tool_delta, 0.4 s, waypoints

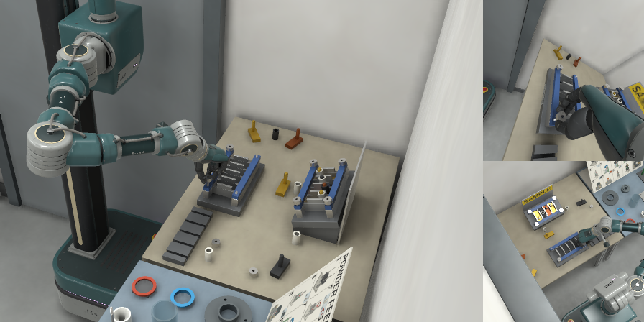R -38 1077 1267, 1 100 0, 65 0 76, 14, tips 15 32 124, 25 60 126, 7 62 125, -10 43 56, -22 41 51. Base. Camera 1170, 3 63 78, 100 -5 0

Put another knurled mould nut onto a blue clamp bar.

R501499506500501500486t502513496i498492497m500496499r500499500l501500500 B500500500
